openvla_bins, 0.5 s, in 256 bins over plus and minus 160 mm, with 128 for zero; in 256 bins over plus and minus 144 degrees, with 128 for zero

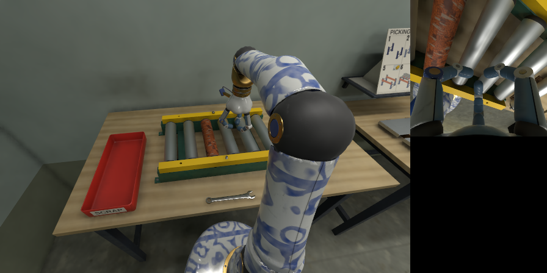R 119 -35 647, 0 72 69, 99 -9 9, 21, tips 0 -19 132, 16 10 132, -16 9 132. Base. Camera 557, 0 -71 -70

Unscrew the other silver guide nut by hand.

84 75 184 128 154 154 38 128 128 128 128 128 128 128 128 128 128 128 128
